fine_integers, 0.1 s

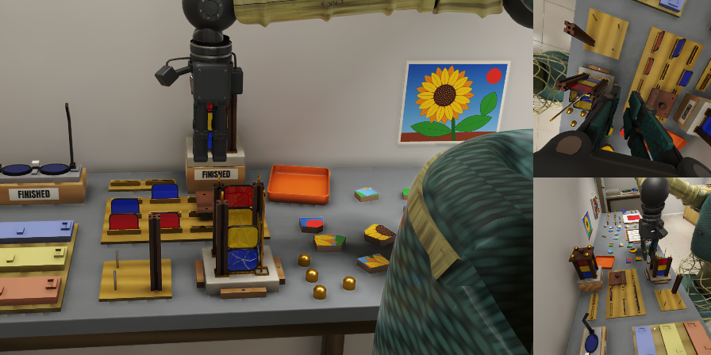R 637 266 990, 1 1 -100, 100 -4 1, 17. Base. Camera -481 383 1426, 90 -17 -40, -17 -98 3
63702,26600,98978,-22633,-21781,-172,1701,0,0,0

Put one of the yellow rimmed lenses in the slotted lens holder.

59311,23936,100727,-22620,-21751,-44,1702,6,3,-1
